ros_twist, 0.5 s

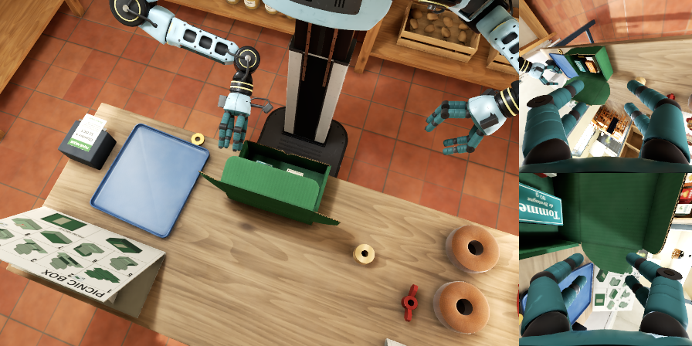R 412 -116 1064, 90 11 -42, 41 9 91, 57, tips 18 -37 131, 19 36 131, -19 38 131, -19 -37 131. L 260 368 1156, 35 -58 -73, 31 81 -50, 57, tips 19 37 131, 19 -37 131, -19 -36 131, -19 37 131. Base. Camera 762 126 1960, -31 -15 -94, -35 94 -3

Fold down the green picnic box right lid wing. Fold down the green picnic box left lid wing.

right_twist: {linear: {x: 0.021, y: -0.067, z: 0.018}, angular: {x: -0.61, y: 0.00, z: 1.03}}
right_gripper: {position: 0.058}
right_thumb: {thumb_x: 0.000, thumb_y: 0.000, thumb_z: 0.000}
right_index: {index_x: 0.000, index_y: 0.002, index_z: 0.000}
right_middle: {middle_x: 0.000, middle_y: 0.000, middle_z: 0.000}
right_ring: {ring_x: 0.000, ring_y: 0.000, ring_z: 0.000}
left_twist: {linear: {x: 0.141, y: -0.090, z: -0.051}, angular: {x: 0.16, y: -0.37, z: -0.57}}
left_gripper: {position: 0.057}
left_thumb: {thumb_x: 0.000, thumb_y: 0.000, thumb_z: 0.000}
left_index: {index_x: 0.000, index_y: 0.000, index_z: 0.000}
left_middle: {middle_x: 0.000, middle_y: 0.000, middle_z: 0.000}
left_ring: {ring_x: 0.000, ring_y: 0.000, ring_z: 0.000}
cmd_vel: {linear: {x: 0.000, y: 0.000}, angular: {z: 0.000}}
